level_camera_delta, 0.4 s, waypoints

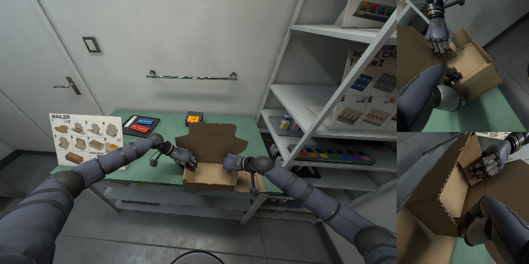R 161 601 398, 10 86 50, -97 -2 22, 0, tips 14 40 122, 20 52 126, 5 51 124, -12 50 120, -27 49 109. L -64 600 388, 14 99 -1, -99 14 8, 35, tips 16 -37 125, 21 -87 125, 4 -88 125, -13 -85 122, -28 -78 109. Base. Head 5 42. Camera 1442, 0 67 75, 100 0 0

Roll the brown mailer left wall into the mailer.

R502513499498500499500t504526488i500482492m500494497r500499499l501499500 L500501502500500500465t503470486i500520498m500511498r500505500l500498500 B500500500
